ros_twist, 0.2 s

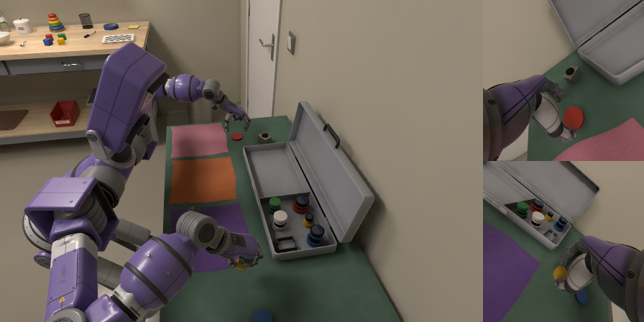R 497 -199 896, 0 0 -100, 94 34 0, 25, tips 15 26 124, 24 66 125, 5 67 125, -10 42 56. L 411 505 851, -1 -1 -100, -97 -25 1, 68, tips 15 -5 125, 23 -88 125, 7 -88 125, -10 -40 66. Base. Camera 535 -638 1613, -7 77 -64, 100 9 0

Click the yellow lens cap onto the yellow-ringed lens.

right_twist: {linear: {x: 0.145, y: 0.153, z: 0.015}, angular: {x: -0.04, y: 0.00, z: -0.05}}
right_gripper: {position: 0.010}
right_thumb: {thumb_x: 0.000, thumb_y: 0.000, thumb_z: 0.000}
right_index: {index_x: 0.000, index_y: 0.000, index_z: 0.000}
right_middle: {middle_x: 0.000, middle_y: 0.000, middle_z: 0.000}
right_ring: {ring_x: 0.000, ring_y: 0.000, ring_z: 0.000}
left_twist: {linear: {x: 0.000, y: 0.000, z: 0.000}, angular: {x: 0.00, y: 0.00, z: 0.00}}
left_gripper: {position: 0.068}
left_thumb: {thumb_x: 0.000, thumb_y: 0.000, thumb_z: 0.000}
left_index: {index_x: 0.000, index_y: 0.000, index_z: 0.000}
left_middle: {middle_x: 0.000, middle_y: 0.000, middle_z: 0.000}
left_ring: {ring_x: 0.000, ring_y: 0.000, ring_z: 0.000}
cmd_vel: {linear: {x: 0.000, y: 0.000}, angular: {z: 0.00}}
